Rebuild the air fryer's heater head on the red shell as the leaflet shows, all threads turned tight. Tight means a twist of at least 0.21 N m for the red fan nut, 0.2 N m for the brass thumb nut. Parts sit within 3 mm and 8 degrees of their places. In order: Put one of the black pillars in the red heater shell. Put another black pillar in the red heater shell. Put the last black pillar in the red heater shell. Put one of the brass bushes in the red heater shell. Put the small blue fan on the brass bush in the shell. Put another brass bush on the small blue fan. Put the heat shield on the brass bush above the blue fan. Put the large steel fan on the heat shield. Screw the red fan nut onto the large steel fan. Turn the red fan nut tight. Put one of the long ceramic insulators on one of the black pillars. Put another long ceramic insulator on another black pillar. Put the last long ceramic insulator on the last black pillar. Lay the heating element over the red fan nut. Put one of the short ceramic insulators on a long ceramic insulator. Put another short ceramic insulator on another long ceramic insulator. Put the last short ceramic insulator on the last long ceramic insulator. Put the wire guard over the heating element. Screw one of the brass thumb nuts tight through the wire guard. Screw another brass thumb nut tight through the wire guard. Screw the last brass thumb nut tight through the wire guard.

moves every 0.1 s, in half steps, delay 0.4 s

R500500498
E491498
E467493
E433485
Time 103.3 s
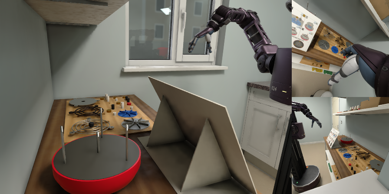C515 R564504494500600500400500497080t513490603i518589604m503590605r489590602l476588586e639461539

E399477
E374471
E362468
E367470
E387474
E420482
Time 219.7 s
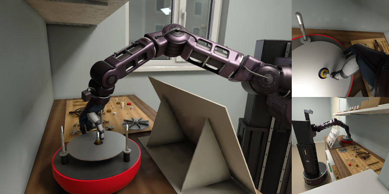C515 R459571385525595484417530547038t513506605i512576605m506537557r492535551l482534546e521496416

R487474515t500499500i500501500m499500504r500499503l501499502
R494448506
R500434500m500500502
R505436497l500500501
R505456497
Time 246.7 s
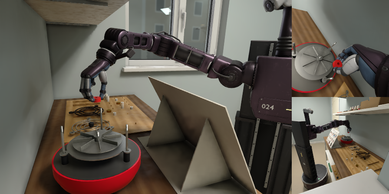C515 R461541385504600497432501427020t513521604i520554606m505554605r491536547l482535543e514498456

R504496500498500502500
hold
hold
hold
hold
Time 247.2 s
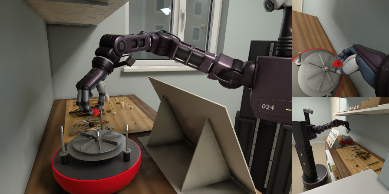C515 R463545376505600497439500421020t513521604i520554606m505554605r491536547l482535543e513497451

R502498502
R502498504
hold
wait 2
R514510496
R524522492
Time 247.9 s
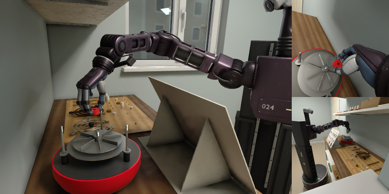C515 R463545376504600496439500421020t513521604i520554606m505554605r491536547l482535543e513498452

R522542492
R512552494
R502552498
R498540498
R496524498
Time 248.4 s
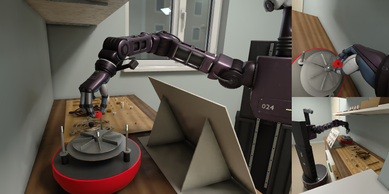C515 R465549375504600496439499421020t513521604i520554606m505554605r491536547l482535543e513498452

R498516498
R500510500t500518495i498489497
R504508500
hold
hold
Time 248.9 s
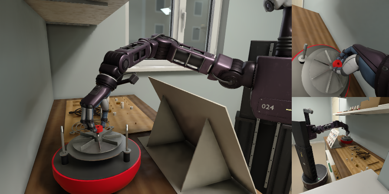C515 R465558375504600497439500421020t513521604i520554606m505554605r491536547l482535543e511501451

hold
R502502500t502514496i499492497m500494498
R502506504t501505499i500497499m500498499
R494506518t500499500i500501500m500501500
R484502530t499497500i500503500m500503500
R476500518t499496500i499502500m500503500
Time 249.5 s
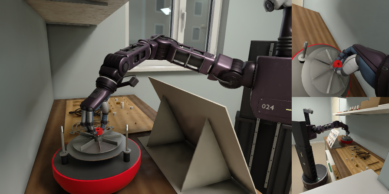C515 R465559375504600497439500421020t512521604i519554606m505554605r491536547l482535543e511501451

R482500490t500498500
R515498460i499501500m500502500r500500501l500500501
R549498449t500501500i500501500r500500503l501498502
R558498475t501502500r500499503l501498503
R540496509t505507500i501500499
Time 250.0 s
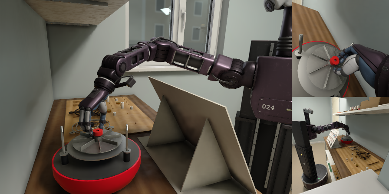C515 R461560378504600496439500421027t512518604i520558606m505557605r491536547l482535543e511504451

R495500540r500500502l500499502
R457500551t501501500r500500502
R446502527l500500501
R464502494i499497500m499495499r500500502l501500501
R509498460i499496500m500499500l501500501
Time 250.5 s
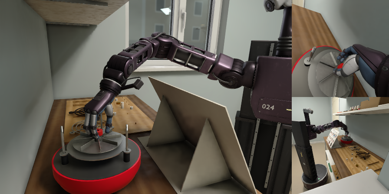C515 R469560373504600497439499421027t512520604i520559605m505559606r491535550l482533546e512501452

R549498449r500500502l500500501e506466468
R560498475l500500501
R542496507t506506500l500500501
R495500540l500500501
R455500549t500501500i500501500r500499501l500500501
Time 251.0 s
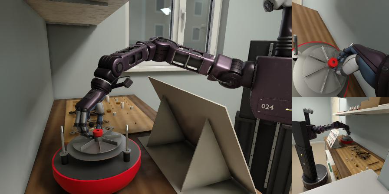C515 R463561374504600497439500421029t508517604i520558605m505558605r491535553l482533548e511501448

R444502527
R464502494m499495499
R511498462i500497500m500499500
R551498449i500499500
R560498475
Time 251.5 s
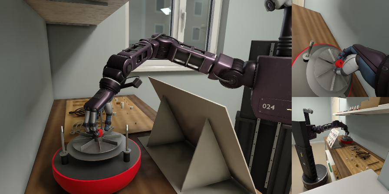C515 R464560377504600496439499421028t513520605i521562606m506560606r491534555l482532549e511503453

R540498507t506506500
R493500540
R455500549t501501500
R444502527m499497499
R464502494m499495498
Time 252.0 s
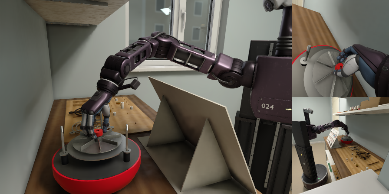C515 R469560372504600497439500421026t512519605i520558606m505558606r491534555l482532550e512498450

R511498462m500499499
R551498449r500500501
R560498475e510468492
R540498507t506506500
R493498540
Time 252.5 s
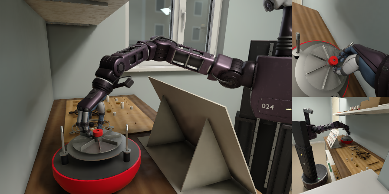C515 R461561376504600496439500421025t513520605i520559606m505558605r491534555l482532550e511502449

R455500549t500501500
R444502527
R464502494m499496499
R511498460
R551498449
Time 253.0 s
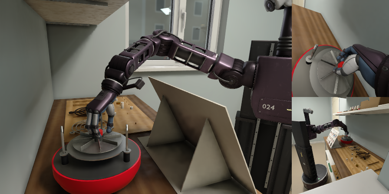C515 R467560375504600496439499421028t513521605i520559606m506563606r491534556l482532550e512500452

R560498475
R542498507t508506500
R495500540t503504499
R455500551t501501500
R444502529
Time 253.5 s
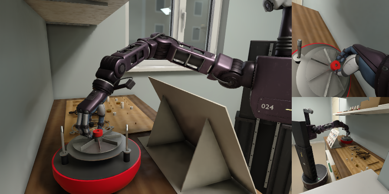C515 R466561372504600497439500421031t508515605i520559606m505558605r491534556l482532550e512498447

R464502496
R502498478i499497499m500499500
R532496480
R534498491
hold
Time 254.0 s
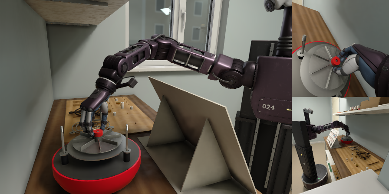C515 R461561378504600496439500421026t513520605i520560606m505559605r491534556l482532550e511502451

R504500500
hold
hold
hold
R494498516
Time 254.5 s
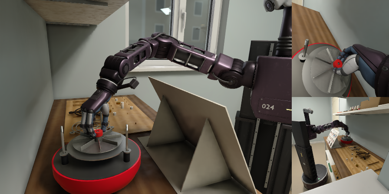C515 R465561375504600497439499421026t513520605i519558605m505558605r491534556l482532550e512500450

R484498528
R476498516
R482500488
R515500462i500498500
R547500453e508466468
R556496475
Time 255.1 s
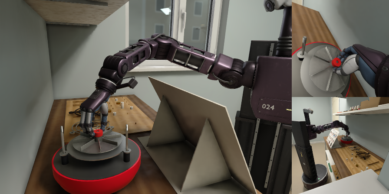C515 R463561378504600496439500421027t513520605i520561605m505558605r491534556l482532550e511502452

R538496503
R495500534t502503499
R457502547i500501500
R448502527
R468502496i500498500
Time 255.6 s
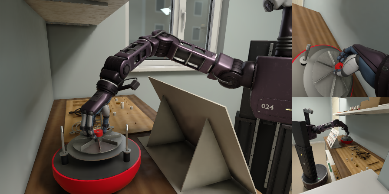C515 R468561372504600497439500421027t512519605i520558605m505558605r491534556l482532550e513496448

R514498464
R547498453
R556496475
R538498505
R493500536t502503500
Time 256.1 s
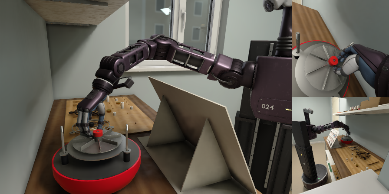C515 R461561376504600496439500421025t513521604i520559605m505558605r491534556l482532550e511500448

R457502549t500501500
R448502527
R468502494
R512498464
R547496453e508466468
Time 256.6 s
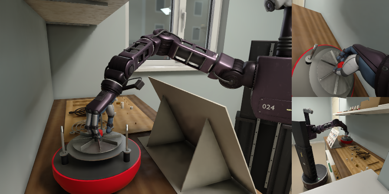C515 R467561375504600496439499421027t513520604i520558605m506562606r491534556l482532550e512500451

R558498475
R540498503t507505500
R495500536
R457500547t501501500
R448502529t499500500
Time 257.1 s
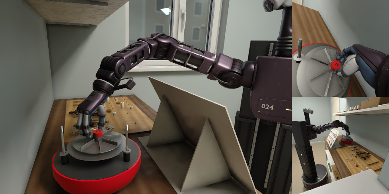C515 R466561372504600497439500421030t508515604i520558606m505558605r491534556l482532550e512496446

R466502496
R512498464i499497499
R547496451
R558498475
R538498505t506506500i500501500
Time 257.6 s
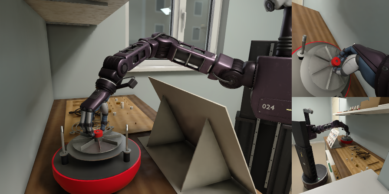C515 R462561378504600496439500421026t513520604i520559606m505559605r491534556l482532550e511501450

R493500536
R457500547t501501500
R448502527
R468502496
R512498464i499497500
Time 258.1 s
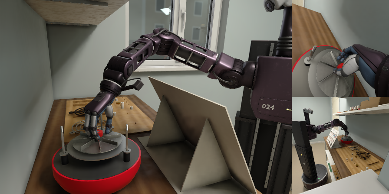C515 R469561373504600497439499421026t512520604i520558605m505559605r491534556l482532550e513497450

R549498453i500499500e510462466
R556498475e512464490
R538498505t506506500
R493500536t502503500
R457500549
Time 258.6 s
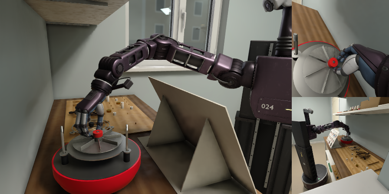C515 R463561374504600497439500421029t508517605i520558605m505558605r491534556l482532550e512498447

R448502529
R466502498
R502498480
R530496480
R532498492
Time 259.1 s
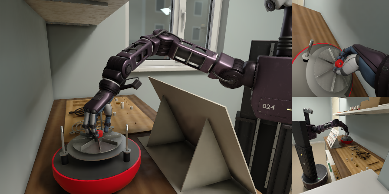C515 R464561377504600496439499421027t513521605i521562606m505560605r491534556l482532550e512500451

hold
hold
hold
hold
hold
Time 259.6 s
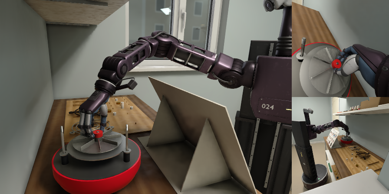C515 R465561375504600497439500421026t512520605i520558605m505558605r491534556l482532550e512498449

R494498514
R484498524
R480498512
R486500488
R515498464
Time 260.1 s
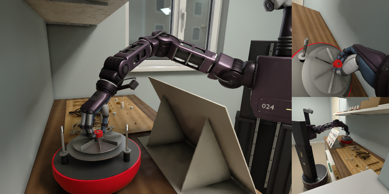C515 R465561376504600497439500421025t513520605i520559605m505558605r491534556l482532550e512498449

R545498457
R552496477e512468490
R536496503
R494500532
R461500543
